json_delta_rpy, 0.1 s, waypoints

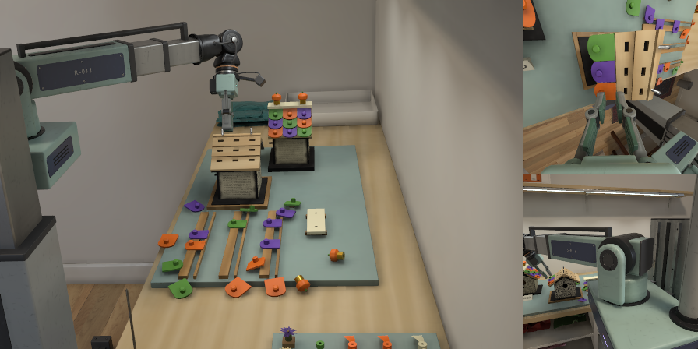R 328 -481 181, -48 0 -88, -88 2 48, 17. Base. Camera -1458 -717 730, 93 8 -36, 6 -100 -5

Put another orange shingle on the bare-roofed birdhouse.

{"arm": {"position": {"x": -59.4, "y": -17.1, "z": 37.0}, "rotation": {"roll": -2.4, "pitch": -3.6, "yaw": 0.6}, "grip": 0.25}, "base": {"forward": 0.4, "left": -0.1, "turn_left": 0.0}}
